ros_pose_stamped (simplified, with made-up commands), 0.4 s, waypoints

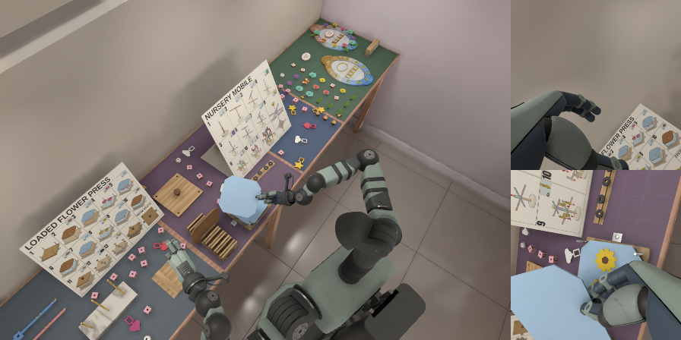R 504 -29 164, 58 80 -11, 31 -35 -89, 0, tips 12 35 104, 19 45 105, 4 45 105, -8 36 47. L 421 369 386, 71 0 -71, -71 -1 -71, 63, tips 12 -1 105, 20 -77 105, 5 -77 106, -8 -34 55. Base. Camera 29 432 1407, 40 -36 -84, -62 -78 4
right_pose: {position: {x: 0.5042, y: -0.0291, z: 0.1638}, orientation: {x: -0.742, y: 0.058, z: -0.349, w: 0.569}}
right_gripper: {position: 0.0000}
right_thumb: {thumb_x: 0.0122, thumb_y: 0.0352, thumb_z: 0.1039}
right_index: {index_x: 0.0193, index_y: 0.0446, index_z: 0.1053}
right_middle: {middle_x: 0.0044, middle_y: 0.0449, middle_z: 0.1045}
right_ring: {ring_x: -0.0083, ring_y: 0.0360, ring_z: 0.0466}
left_pose: {position: {x: 0.4207, y: 0.3692, z: 0.3861}, orientation: {x: -0.656, y: 0.651, z: -0.272, w: 0.270}}
left_gripper: {position: 0.0630}
left_thumb: {thumb_x: 0.0123, thumb_y: -0.0015, thumb_z: 0.1046}
left_index: {index_x: 0.0199, index_y: -0.0770, index_z: 0.1055}
left_middle: {middle_x: 0.0054, middle_y: -0.0772, middle_z: 0.1056}
left_ring: {ring_x: -0.0081, ring_y: -0.0335, ring_z: 0.0554}
base: {forward: 0.0000, left: 0.0000, turn_left: 0.000}

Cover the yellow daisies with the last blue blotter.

right_pose: {position: {x: 0.4939, y: -0.0408, z: 0.1279}, orientation: {x: -0.722, y: 0.269, z: -0.294, w: 0.566}}
right_gripper: {position: 0.0003}
right_thumb: {thumb_x: 0.0148, thumb_y: 0.0525, thumb_z: 0.0962}
right_index: {index_x: 0.0179, index_y: 0.0356, index_z: 0.1008}
right_middle: {middle_x: 0.0050, middle_y: 0.0374, middle_z: 0.0999}
right_ring: {ring_x: -0.0082, ring_y: 0.0355, ring_z: 0.0469}
left_pose: {position: {x: 0.4208, y: 0.3692, z: 0.3860}, orientation: {x: -0.655, y: 0.651, z: -0.272, w: 0.270}}
left_gripper: {position: 0.0633}
left_thumb: {thumb_x: 0.0125, thumb_y: -0.0013, thumb_z: 0.1046}
left_index: {index_x: 0.0199, index_y: -0.0765, index_z: 0.1054}
left_middle: {middle_x: 0.0054, middle_y: -0.0774, middle_z: 0.1056}
left_ring: {ring_x: -0.0081, ring_y: -0.0335, ring_z: 0.0555}
